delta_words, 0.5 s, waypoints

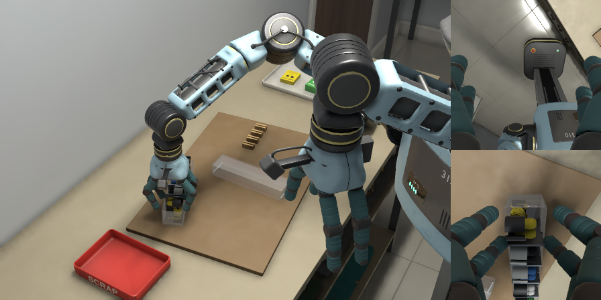R -122 965 1056, 1 100 0, -100 1 10, 53, tips 19 -34 131, 19 34 131, -19 27 131, -19 -27 131. L 126 566 578, 0 100 0, -32 0 95, 112, tips 19 66 131, 19 -66 131, -19 -66 131, -19 66 131. Base. Camera 1040, 0 61 79, 100 0 0

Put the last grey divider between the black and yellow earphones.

R down 2 tipaway 0 close 1t500500500i500499500m500501500r500501500 L right 0 B500500500
